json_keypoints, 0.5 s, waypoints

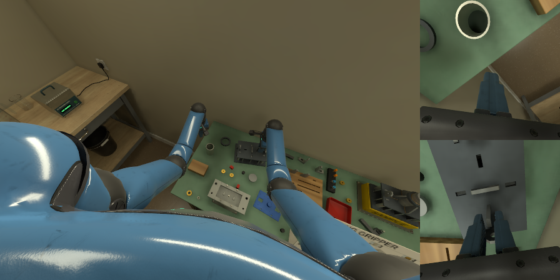R 602 -163 97, 0 1 -100, 99 11 0, 18. L 592 216 119, 1 0 -100, -50 86 0, 0. Base. Camera 97 19 902, 51 14 -85, 27 -96 0
{"right": {"points": [601.7, -163.7, 216.8, 582.9, -164.9, 96.7, 620.8, -160.6, 96.8]}, "left": {"points": [591.0, 215.9, 238.8, 586.6, 224.8, 118.8, 596.7, 207.5, 118.8]}, "base": [0.0, 0.0, 0.000]}

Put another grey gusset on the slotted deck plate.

{"right": {"points": [600.5, -167.5, 250.8, 580.4, -169.5, 130.7, 621.1, -163.4, 130.9]}, "left": {"points": [591.1, 215.8, 238.6, 586.7, 224.7, 118.6, 596.8, 207.4, 118.7]}, "base": [0.0, 0.2, 0.000]}
